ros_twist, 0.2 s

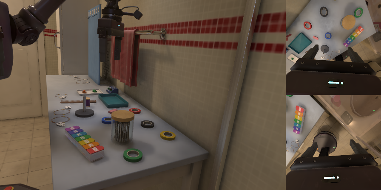R 418 -218 244, 0 0 -100, 0 -100 0, 110. L 507 170 262, -1 0 -100, 0 -100 0, 99. Base. Camera 791 -435 316, -24 93 -26, 96 27 8

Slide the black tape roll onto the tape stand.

right_twist: {linear: {x: 0.002, y: 0.000, z: -0.001}, angular: {x: 0.00, y: 0.00, z: 0.00}}
right_gripper: {position: 0.110}
left_twist: {linear: {x: 0.120, y: 0.064, z: -0.158}, angular: {x: 0.00, y: 0.00, z: 0.00}}
left_gripper: {position: 0.082}
cmd_vel: {linear: {x: 0.000, y: 0.000}, angular: {z: 0.00}}
